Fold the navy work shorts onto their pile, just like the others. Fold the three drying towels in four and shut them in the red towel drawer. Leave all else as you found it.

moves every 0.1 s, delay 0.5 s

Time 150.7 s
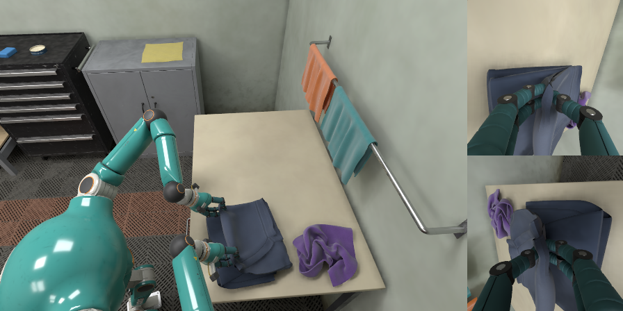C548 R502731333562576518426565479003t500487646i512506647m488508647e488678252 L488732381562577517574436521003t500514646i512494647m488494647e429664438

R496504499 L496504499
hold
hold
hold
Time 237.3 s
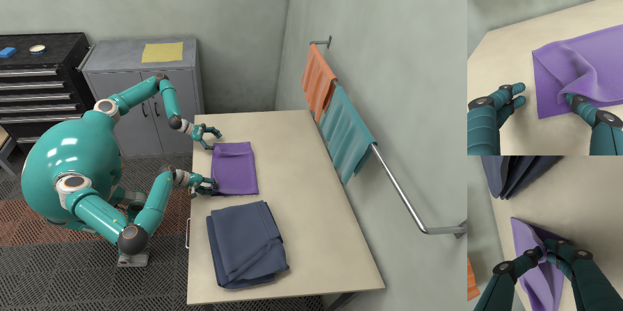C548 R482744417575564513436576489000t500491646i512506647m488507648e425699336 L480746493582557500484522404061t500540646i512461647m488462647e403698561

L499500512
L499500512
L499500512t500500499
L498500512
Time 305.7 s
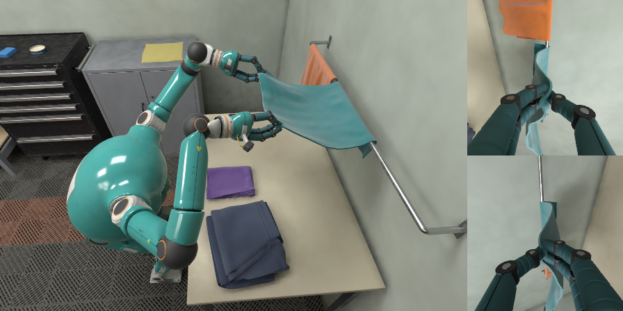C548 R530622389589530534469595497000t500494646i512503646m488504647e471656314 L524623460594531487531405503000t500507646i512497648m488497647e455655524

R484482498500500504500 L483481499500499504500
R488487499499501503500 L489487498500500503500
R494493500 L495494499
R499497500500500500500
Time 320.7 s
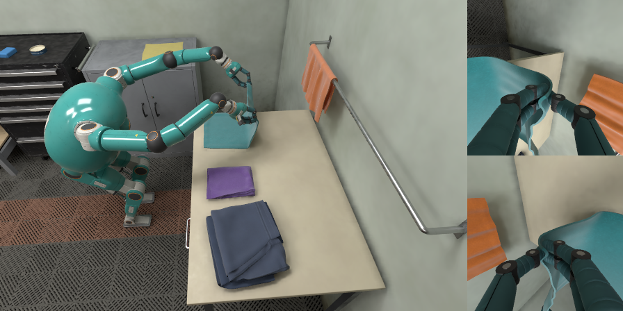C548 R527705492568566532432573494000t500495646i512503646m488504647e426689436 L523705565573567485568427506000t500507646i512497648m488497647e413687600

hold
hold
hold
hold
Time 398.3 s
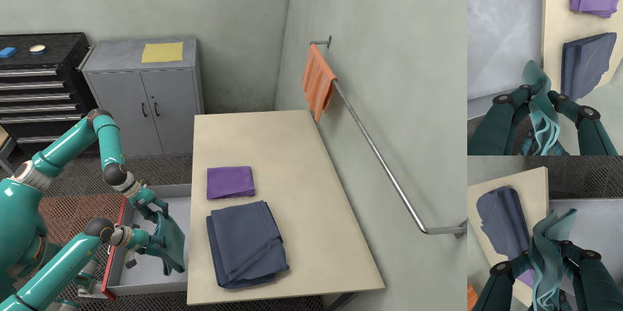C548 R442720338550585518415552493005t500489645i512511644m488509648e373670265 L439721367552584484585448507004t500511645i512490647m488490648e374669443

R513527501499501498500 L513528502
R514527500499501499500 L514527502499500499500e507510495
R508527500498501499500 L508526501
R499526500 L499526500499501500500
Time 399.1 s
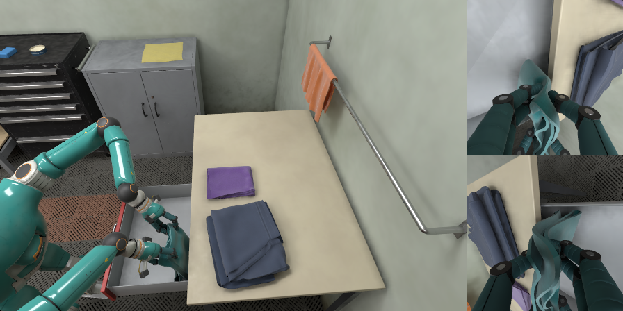C548 R449744339557581514419559493005t500488645i512511644m488509648e377682269 L446745368559579481581441507004t500512646i512490646m488490647e379679443

R478520498499501503500e500502498 L478520499499501503500
R478519497499501504500 L478520498499500504500
R478518498499501505500 L478519499499500504500
R477519497499501505500 L478518499499500505500
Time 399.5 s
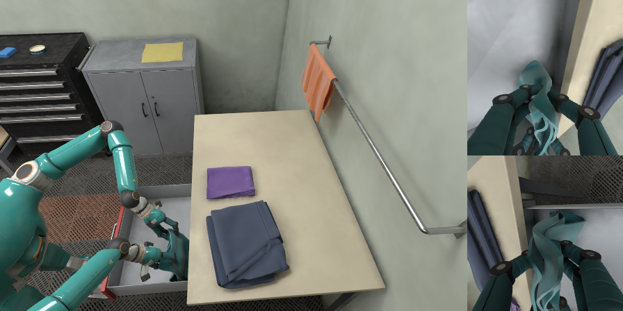C548 R443756338557581511419558493005t500489645i512511644m488509648e378685269 L440757367558579479581442507004t500512646i512490646m488490647e380684444

R477518498499500505500 L478518499499500505500
R477517498499500505500 L477518498499500506500
R477517498499500506500 L477517498499500506500e501504500
R477517497499500507500 L477517498500500506500e503503497
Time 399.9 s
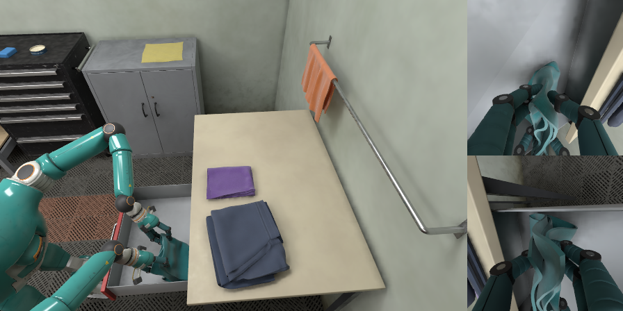C548 R434764338553584509416553493005t500489645i512511644m488509648e378687268 L430766366554581477584447507004t500511646i512490646m488490648e380687445

R479516497499500507500 L479516499500500506500
R482513499499501505500 L481514499499500506500
R484513499499501505500 L484513499499500505500
R489508499500500504500 L490508499500500504500
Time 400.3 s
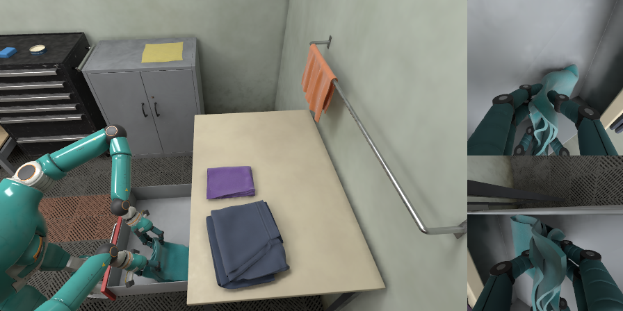C548 R425771337547588508413548493005t500489645i512511645m488509648e378690267 L422772366548585476588453508004t500511645i512490647m488490648e380690445

R495504499 L495504500
hold
L499500501
hold
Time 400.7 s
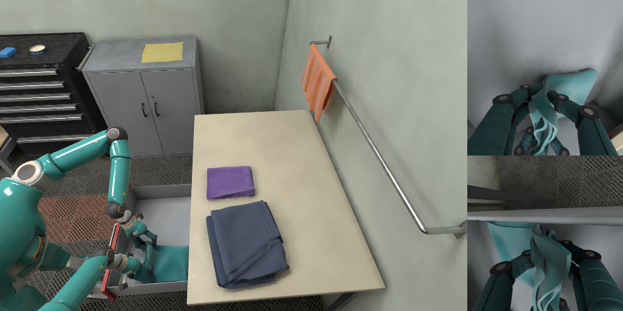C548 R416778336540592506409540492005t500489645i512512645m488509648e379692267 L413779365541588475591460508004t500511645i512490647m488489648e381692445

Rt500523488 Lt500477488i500518492m500520490
R500500499t500513493i500495497m500488493 Lt500486493i500509495m500511494
R499500499t500495499i500508501m500506498 L499499500t500505499i500493499m500494498
R499499499t500482500i500516501m500517498 Lt500518500i500482500m500483499
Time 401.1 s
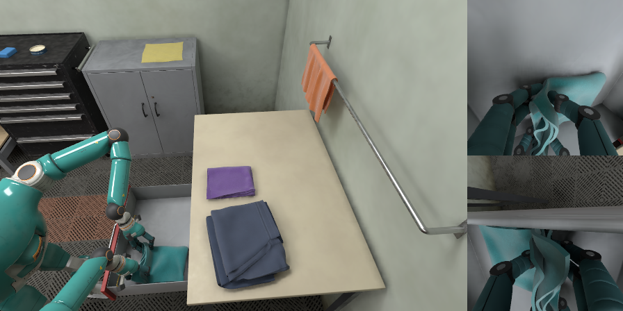C548 R414779336537592507408538492005t500489645i512512645m488509648e378693266 L411780365538589476592462508004t500511645i512489647m488489648e381693445

R499499500t500479501i500517501m500520499 L499499500t500521500i500482500m500482499
R498498501t500481501i500513501m500518500 L499498500t500517500i500486500m500484499
R498497501t500493500i500505500m500508500 L498497500t500507500i500494500m500493500
R498497500500500501500t500499500i500501500m500501500 L498497499t500501500m500499500
R498497500t500502500 L498498499500500501500
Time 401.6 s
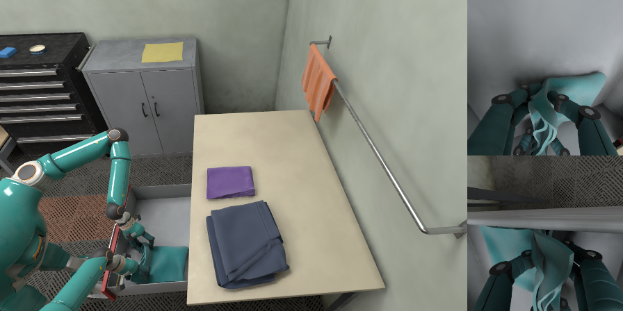C548 R414779336537593507408538492018t500483644i512519646m488516646e378692266 L410780365538589476592462508017t500517645i512483646m488483647e381693445

R498498500500500501500 L497498499t500499500
R498498500500500501500 L497497500499500502500
R498497500500500501500 L498497500
R498497500500500501500 L498497499500500501500
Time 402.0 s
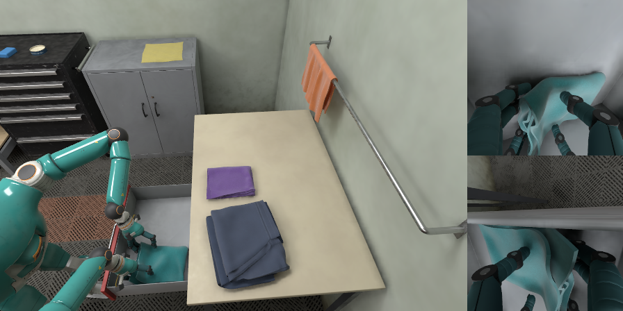C548 R413778336537593507408538492047t500467645i512531647m488531646e378692266 L410779365538589476592462508046t500533645i512470647m488469646e381692445

R497497499 L497497499
R496496499499500502500 L496495500500500501500
R495492500 L496492500500500502500
R495488500500500502500 L495488500500500503500
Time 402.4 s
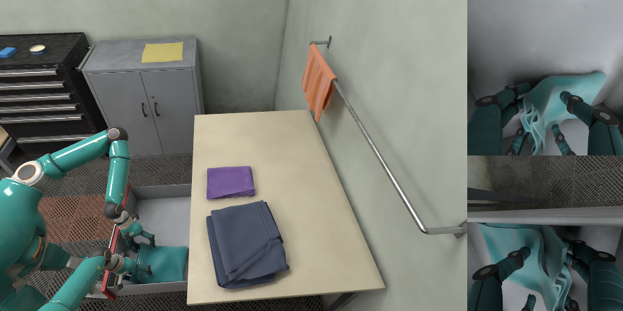C548 R412777336536593507407536492045t500469645i512531646m488530646e378691266 L408778365536590475593464508045t500532645i512470647m488470646e380691445

R495484499500500503500 L495484499
R496480499 L496480499500500502500
R497476500500500501500 L497476500
R499472500e495481497 L498472501
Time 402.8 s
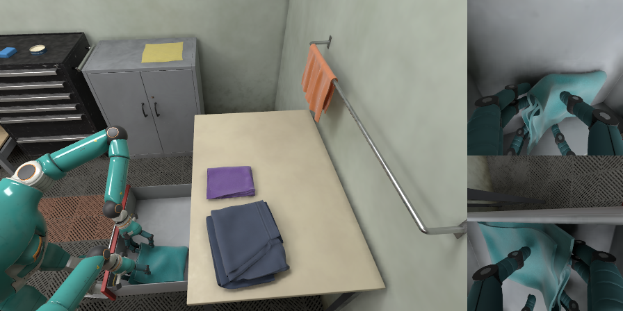C548 R410775336534594506406534492045t500469645i512531646m488530646e378689265 L407776365535590475594466508045t500532645i512470647m488470646e380690446

R501469500500500500500e494479498 L500469500500500499500e491482506
R503466501500500498500 L502467500500500498500e491482504
R506466501500500497500 L506466500500500497500e491484504
R508469501500500496500 L509468501500500496500e492488503
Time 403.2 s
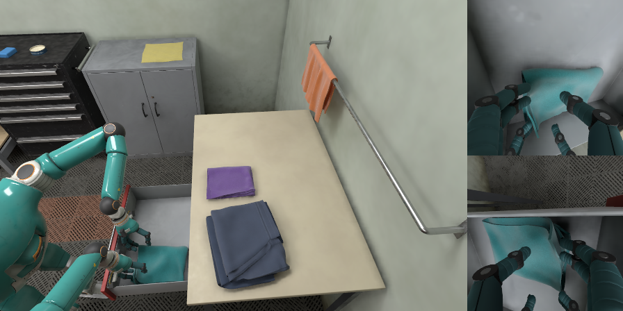C548 R409768335531595506405532492045t500469645i512531646m488530646e377685263 L405769364532591475595469508045t500532645i512470647m488470646e378685447

R512473501500500496500 L512473502501500496500e494490502
R512478501500500496500 L512478501501500496500
R508488500500500497500 L508488500500500497500
R503496500 L503496500
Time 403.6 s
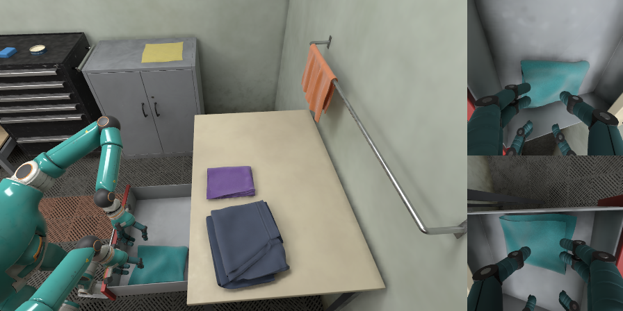C548 R409754336533594506406533492045t500469645i512531646m488530646e374676262 L406755364534591475594467508045t500532645i512470647m488470646e374678449

hold
hold
hold
B500502500
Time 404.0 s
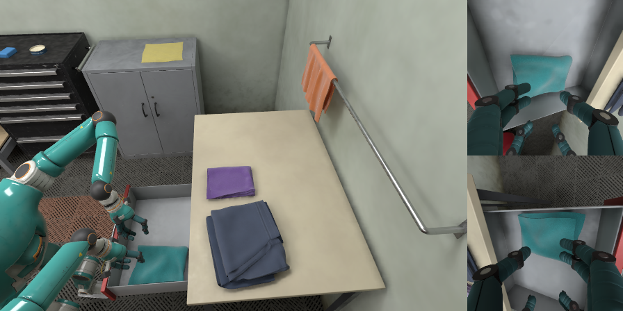C548 R414744336538592506408539492045t500469645i512531646m488530646e372672262 L410745365539589476592461508045t500532645i512470647m488470646e372675450

B501506501
B503511502
B504516503
B504520503
B505523504
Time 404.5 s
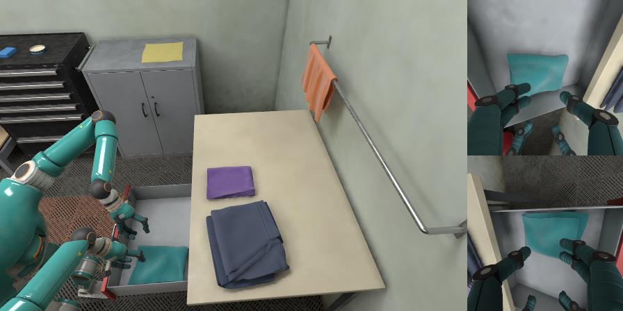C548 R414743336539592506408539492045t500469645i512531646m488530646e372672262 L411744365540588476592461508045t500532645i512470647m488470646e372675450

B506526505
B507530505
B507533505
B507535506
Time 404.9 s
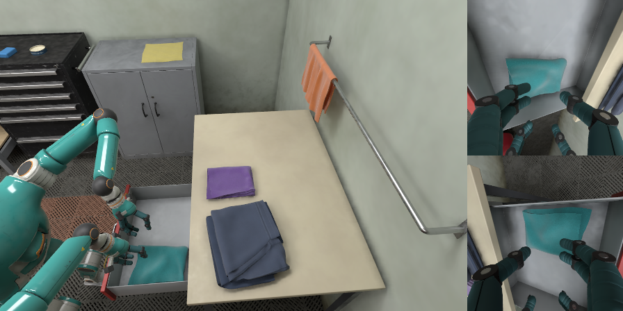C548 R416743342539592507408539492045t500469645i512531646m488530646e375672269 L413744371540588476592461509045t500532645i512470647m488470646e373675457

B508536506
B508537506
B508538506
B508538507
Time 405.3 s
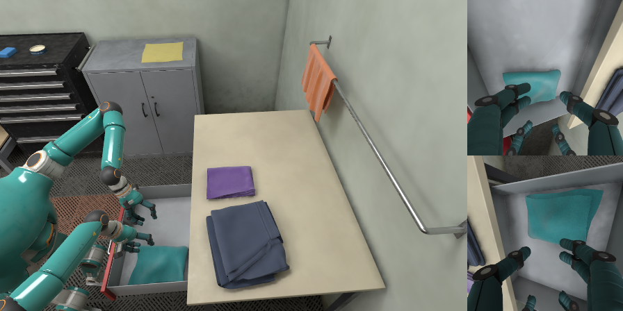C548 R420743355539592507408539490045t500469645i512531646m488530646e381672283 L416744384540588476591461510045t500532645i512470647m488470646e376675470

B508538507
B508537506
B508536506
B508534506
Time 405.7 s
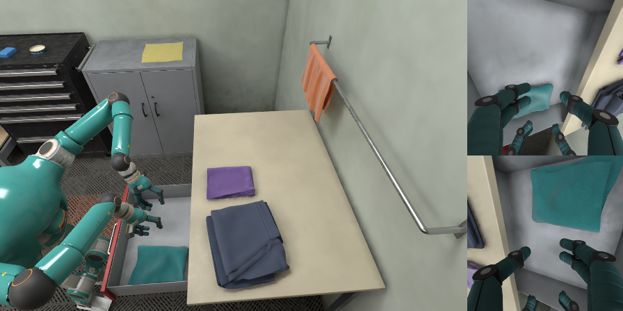C548 R426743375538592508409539488045t500469645i512531646m488530646e387672300 L421744404541588477591461512045t500532645i512470647m488470646e379675488

B507531505
B506528504
B505525504
B505521504
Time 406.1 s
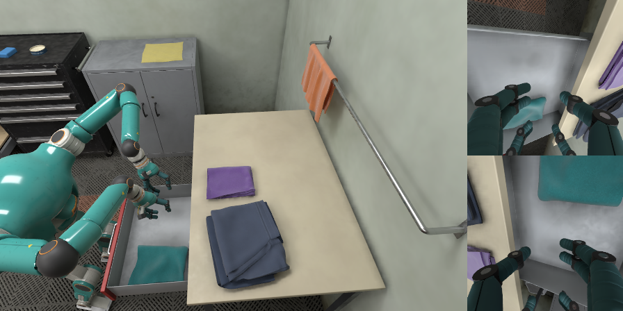C548 R430743391538592509409539487045t500469645i512531646m488530646e393672317 L425744420541588478591461513045t500532645i512470647m488470646e381675505

B504517503
B503513502
B502509502
hold
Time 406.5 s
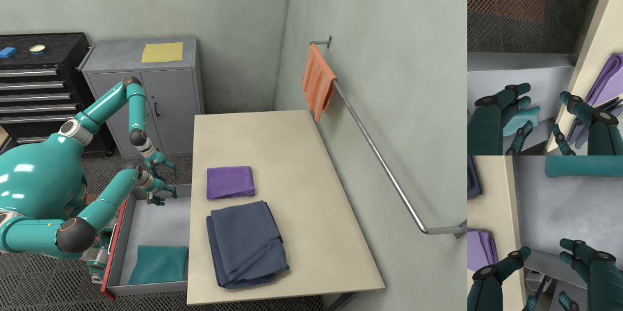C548 R434743406538592509409539486045t500469645i512531646m488530646e398672331 L428744435541588478591461515045t500532645i512470647m488470646e383675518

hold
hold
R503498500501500501500t500494500i500506500m500506500 L503498499500500501500t500506500i500494500m500493500
R506497501501500502500t500485500i500514500m500515500 L507497500501501502500t500514500i500485500m500485500
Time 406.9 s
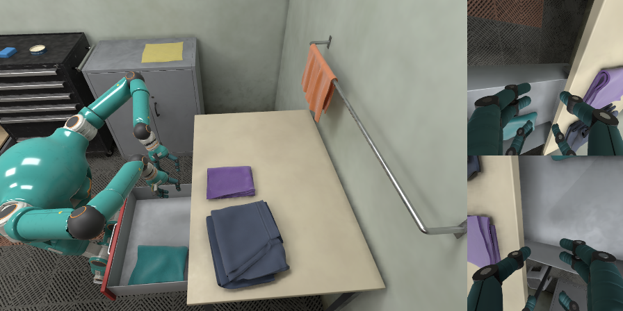C548 R436743414538592509409539485045t500469645i512531646m488530646e400672338 L430744443542588479591461515045t500532645i512470647m488470646e384675525

R509496500502501503500t500478500i500522500m500522500 L512495499502501503500t500522500i500478500m500478500
R511495499503501504500t500475500i500526500m500526500 L514494498502501503500t500527500i500474500m500475500
R513494499503501504500t500474500i500525500m500525500 L515494498502501504500t500527500i500475500m500473500
R513494500503501504500i500520500m500520500 L515494499502501504500t500519500i500480499m500484500
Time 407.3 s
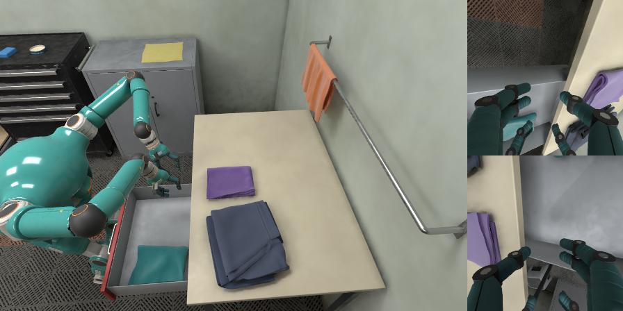C548 R436743415538592510409539485047t500468645i512532646m488531646e400672337 L430744443541589479591461516047t500533645i512468647m488469646e384675525

R513495501503501504500i500512499m500512499 L515495499502501504500t500509500m500488499
R513496500503501504500t500495499 L516496499502501504500t500504500
R514496500502501504500t500495500 L516496499502502504500t500503500
R514496501502501503500t500497500m500501500 L516496499502502503500t500502500
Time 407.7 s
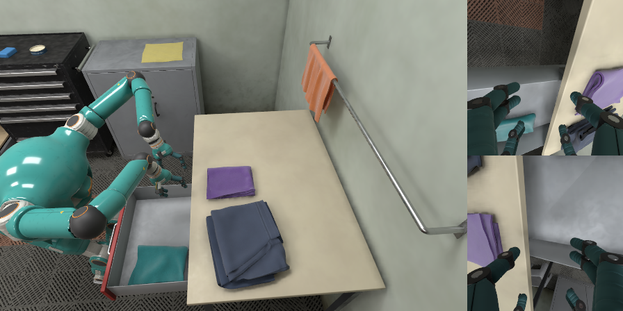C548 R440741414533593512407535487096t500443646i512556647m488556647e401673336 L435742443537591480593465513097t500558646i512444647m488444647e387674522

R514498501503501503500 L515498500502501503500t500500499
R514499500503501504500t500501500 L515499500502501504500t500499500
R515499500502500504500e502503507 L516499500501501504500e507499490
R515499501501500503500 L516500500500500503500e507500490
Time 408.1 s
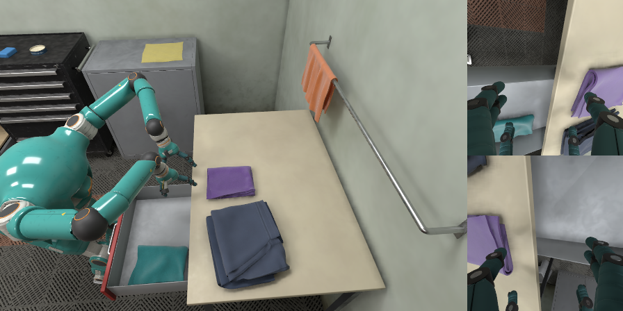C548 R446739414527595516405529490126t500427645i512572646m488571646e402676337 L443740442530594483595471510126t500573646i512429647m488429646e390674518

R516499502500500503500 L516500501500500503500e507502491
R517500502500500503500 L517500501500500503500e507503491
R517501502500500503500 L517500501500500503500e506503492
R516501501500500503500 L516500502500500503500e507504491
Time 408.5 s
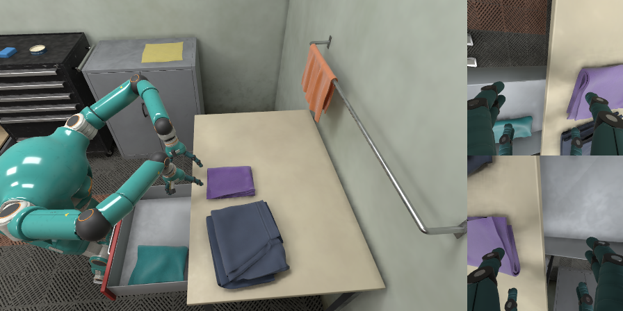C548 R452738415522596519403524492126t500427646i512572646m488572646e403678339 L448739442525596485597476508126t500573645i512429647m488428646e394674513

R516500502500500503500 L516499502500500503500e507503490
R516500502499500503500 L516500501499499503500
R515500502499500502500 L515501501500499503500
R514502501500500502500 L513503501500500502500
